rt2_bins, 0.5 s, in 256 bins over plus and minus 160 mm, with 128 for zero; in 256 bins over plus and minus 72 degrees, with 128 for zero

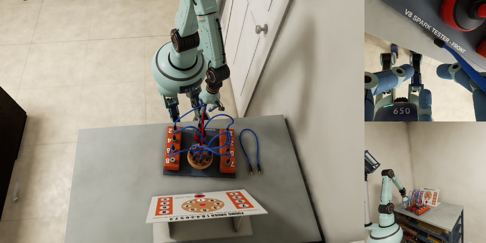R 311 -61 115, 0 -16 -99, -44 -89 14, 34, tips 0 -25 147, 22 13 147, -22 12 147. Base. Camera 875 -464 1213, -44 22 -87, 45 89 0

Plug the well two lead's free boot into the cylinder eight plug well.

0 127 128 128 128 125 108 195 128 128 128 128 128 128 128 128 128 128 128 128
